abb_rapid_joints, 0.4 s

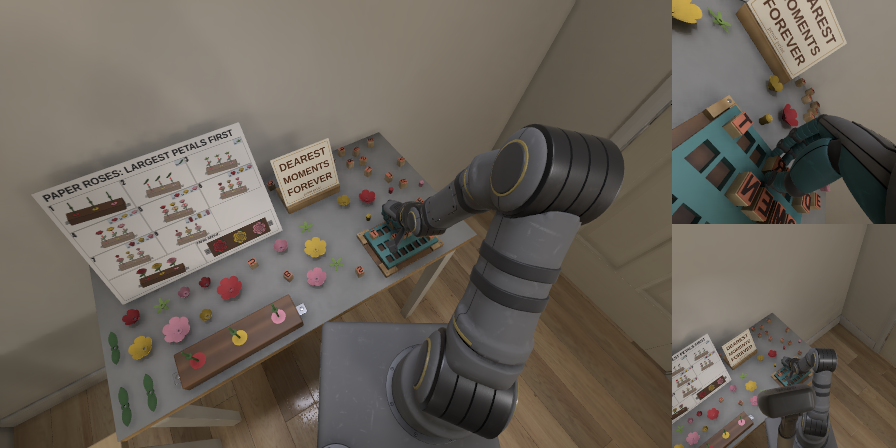R joints 20 32 17 131 -16 -20 -24, 462 14 42, 12 -17 -98, 88 48 3, 16, tips 12 24 105, 20 52 106, 5 53 105. Torso joints 579. Base. Head 1 57. Camera 10 160 738, 54 1 -84, 1 -100 0
MoveAbsJ [20.4,31.7,17.1,131.0,-16.3,-20.0,-23.7], vmax, fine, tool0;
g_MoveTo 15.6;
Set_thumb [12.5,24.4,104.7];
Set_index [20.0,52.1,105.8];
Set_middle [4.8,53.1,105.4];
Set_torso [579.1];
Set_base [0.0,0.0,0.0];
Set_head [0.8,57.2];

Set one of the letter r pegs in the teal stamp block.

MoveAbsJ [20.7,31.0,17.4,131.3,-16.5,-19.6,-23.4], vmax, fine, tool0;
g_MoveTo 20.7;
Set_thumb [12.4,21.8,104.7];
Set_index [20.2,54.7,105.7];
Set_middle [4.9,56.6,105.5];
